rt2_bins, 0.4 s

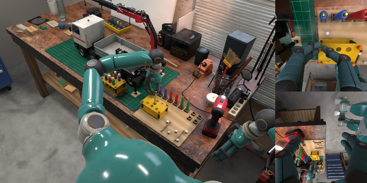R 360 -191 989, 4 33 -94, -99 12 0, 110, tips 0 -64 146, 12 63 147, -12 63 147. L 535 250 905, -3 5 -100, -20 -98 -4, 2, tips 0 10 146, 12 -7 146, -12 -12 147. Base. Camera -227 -184 1735, 60 41 -69, 57 -82 0

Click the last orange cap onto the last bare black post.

0 128 128 128 128 128 128 33 128 128 128 128 128 128 128 128 128 128 128 124 128 128 128 255 128 128 128 128 128 128 128 128 128 128 128 128
